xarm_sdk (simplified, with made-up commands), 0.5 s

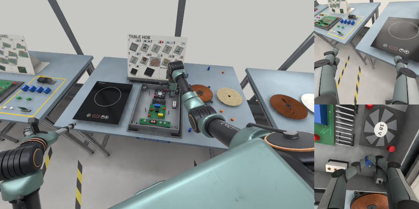R 626 -334 902, 8 -1 -100, 96 -25 8, 4, tips 0 -10 145, 12 10 147, -12 11 146. L 509 294 1067, 80 13 -59, -2 -97 -24, 126, tips 0 75 145, 12 -74 147, -12 -74 147. Base. Head -22 52. Camera 123 -28 1537, 57 -23 -79, -37 -93 0
right.set_servo_cartesian([626.2, -333.9, 901.8, 175.5, -0.7, 75.3])
right.set_gripper_position(25)
right.move_thumb(0.0, -10.4, 145.0)
right.move_index(11.5, 10.1, 146.7)
right.move_middle(-11.5, 10.6, 146.4)
left.set_servo_cartesian([508.8, 293.9, 1066.8, -157.7, -50.5, -18.8])
left.set_gripper_position(850)
left.move_thumb(0.0, 75.1, 145.4)
left.move_index(11.5, -74.1, 146.5)
left.move_middle(-11.5, -74.1, 146.5)
base.move(0.0, 0.0, 0.0)
head.move(-22.0, 52.0)

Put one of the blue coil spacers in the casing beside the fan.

right.set_servo_cartesian([626.3, -333.8, 901.9, 175.5, -0.7, 75.3])
right.set_gripper_position(125)
right.move_thumb(0.0, -17.9, 145.0)
right.move_index(11.5, 17.3, 146.7)
right.move_middle(-11.5, 17.9, 146.4)
left.set_servo_cartesian([508.9, 293.9, 1066.8, -157.6, -50.5, -18.8])
base.move(0.1, -0.2, 0.0)
